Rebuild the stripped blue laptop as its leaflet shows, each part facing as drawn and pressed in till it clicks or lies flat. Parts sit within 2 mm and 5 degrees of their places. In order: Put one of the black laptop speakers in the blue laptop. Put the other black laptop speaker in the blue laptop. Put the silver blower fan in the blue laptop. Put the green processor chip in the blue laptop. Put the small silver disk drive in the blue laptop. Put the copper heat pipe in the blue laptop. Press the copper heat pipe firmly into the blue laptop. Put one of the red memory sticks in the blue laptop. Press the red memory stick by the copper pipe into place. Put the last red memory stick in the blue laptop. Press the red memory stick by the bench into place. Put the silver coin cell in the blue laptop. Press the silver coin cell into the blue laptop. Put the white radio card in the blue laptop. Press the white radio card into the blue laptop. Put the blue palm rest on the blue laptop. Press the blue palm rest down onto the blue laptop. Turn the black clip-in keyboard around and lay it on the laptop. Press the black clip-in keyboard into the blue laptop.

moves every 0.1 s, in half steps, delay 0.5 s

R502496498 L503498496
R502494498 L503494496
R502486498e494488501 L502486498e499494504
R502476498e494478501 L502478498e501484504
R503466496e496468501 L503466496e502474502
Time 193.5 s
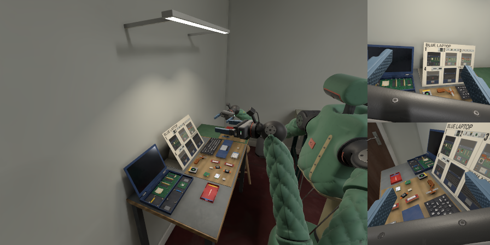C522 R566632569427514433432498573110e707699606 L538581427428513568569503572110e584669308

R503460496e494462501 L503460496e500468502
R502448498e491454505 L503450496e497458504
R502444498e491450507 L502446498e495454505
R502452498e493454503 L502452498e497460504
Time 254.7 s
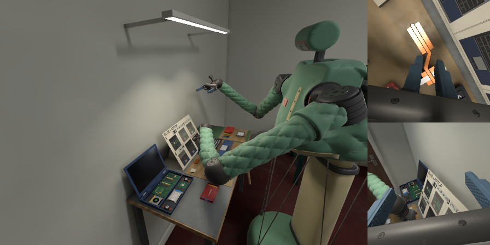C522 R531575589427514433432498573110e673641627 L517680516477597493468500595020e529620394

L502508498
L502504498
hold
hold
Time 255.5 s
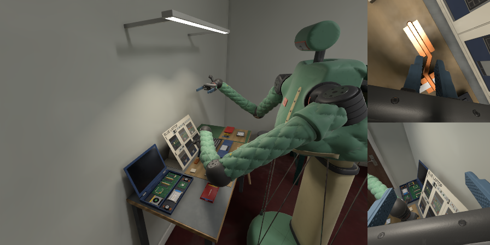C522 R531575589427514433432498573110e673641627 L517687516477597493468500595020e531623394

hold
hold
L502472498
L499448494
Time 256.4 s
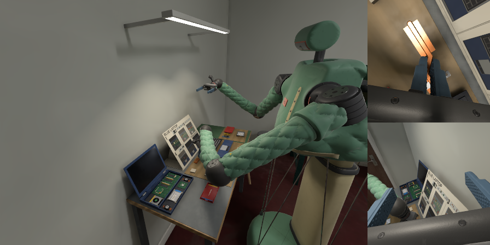C522 R531575589427514433432498573110e673641627 L517684517477597493468500595007e531622394

L427488420517502509500
L429488422515502508500
L427490420513502506500e518482422
L425492420509502505500e517480432
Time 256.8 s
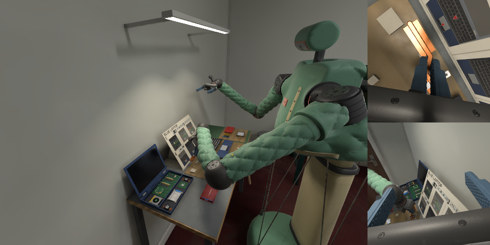C522 R531575589427514433432498573110e673641627 L507674506474596499469492595007e528615383

L427494420506500503500e515480444
L428496418
L428498418498500500500
L426502418492500497500
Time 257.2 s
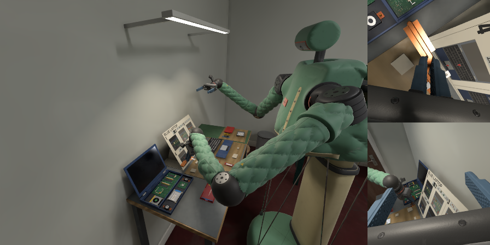C522 R531575589427514433432498573110e673642627 L491672489468594511472480594007e532613362

L426502418488498496500
L426504418487498494500e490474497
L428506418483498491500
L426506418481498491500
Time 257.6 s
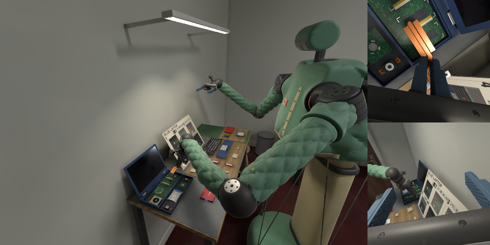C522 R531575589427514433432498573110e673642627 L475671472467593514472476593007e536608347

L431512421483498493500
L438522430486498496500
L450534442490498497500
L473542466494498497500
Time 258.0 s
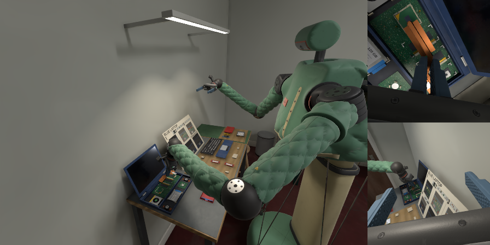C522 R531575589427514433432498573110e673642627 L459673454471596506470486594007e537603342

L494542487
L502526498
hold
L502496500
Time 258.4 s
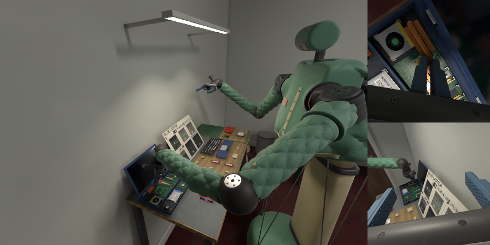C522 R531575589427514433432498573110e673642627 L444678439477597494469498595007e534599343

hold
L502500498
L502506498
L504512499
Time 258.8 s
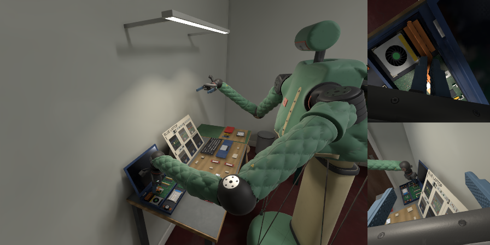C522 R531575589427514433432498573110e673642627 L442685436478597492468500595007e535602345

L504510499
L503508496
L503506496
L502508498
hold
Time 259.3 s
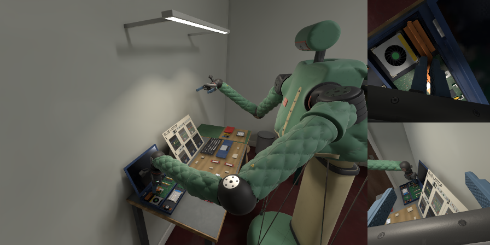C522 R531575589427514433432498573110e673642627 L442686436477597492468500595007e535603346

L502504498500502500500
hold
hold
L503500496500500500510
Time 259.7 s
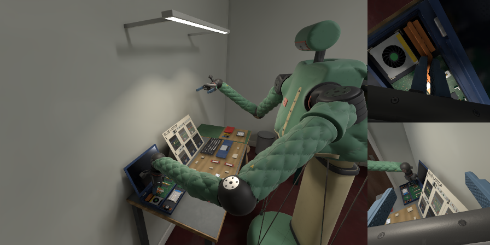C522 R531575589427514433432498573110e673642627 L442688436477597493468500595007e535604346

L503496496500500500506
hold
hold
L502496498
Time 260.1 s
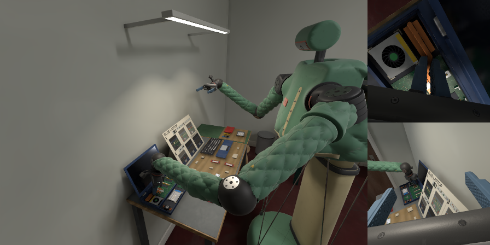C522 R531575589427514433432498573110e673642627 L442688436477597492469500595007e535604346

hold
hold
hold
hold
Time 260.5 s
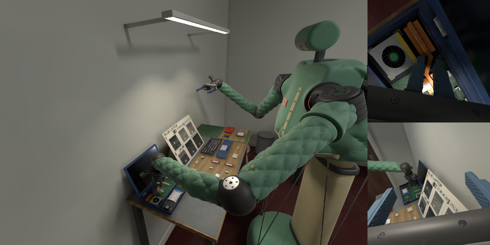C522 R531575589427514433432498573110e673642627 L442688436477597492469500595013e535604346

hold
L502490498
L502484500500500500487
L509484507
L518492517
L523498522
L521502521e493504519
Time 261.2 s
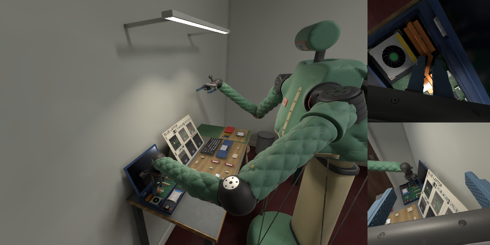C522 R531575589427514433432498573110e673642627 L442688436477597492469500595013e535604346

L512504512
L504506503
L502510498
L503512496
